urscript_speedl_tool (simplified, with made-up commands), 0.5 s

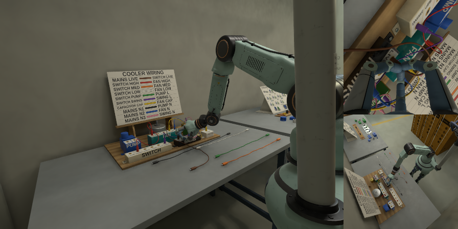R 20 352 998, -73 51 45, -41 -86 30, 0, tips 0 -6 130, 9 3 135, -7 4 135. Base. Camera 1227, -1 22 98, 100 6 0

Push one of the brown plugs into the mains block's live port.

speedl(in_tool([0.000, 0.004, -0.002, 0.00, 0.00, 0.00]), a=5)
rq_move(248)
set_thumb([0.000, -0.036, 0.019])
set_index([0.049, 0.028, 0.031])
set_middle([-0.051, 0.029, 0.031])
set_base([0.000, 0.000, 0.000])
